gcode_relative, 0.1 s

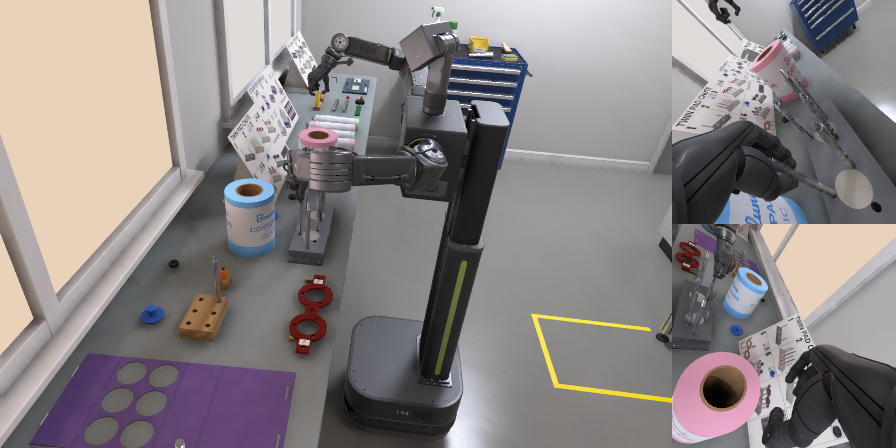R 444 -420 1135, 0 0 -100, 70 71 0, 20, tips 14 16 91, 14 61 91, 5 36 62, -9 33 56, -18 33 50. L 420 69 967, 0 0 -100, -27 96 0, 4, tips 12 -31 104, 20 -48 105, 5 -47 105, -8 -36 47, -18 -35 43. Base. Camera 191 1368 1735, 7 -83 -55, -99 -12 5

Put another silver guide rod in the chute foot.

T1 G91 G1 X0.0 Y0.0 Z0.0 A0.0 B0.0 C0.0 S20.4
T2 G91 G1 X-0.1 Y-0.2 Z-1.8 A0.0 B0.0 C0.0 S0.0
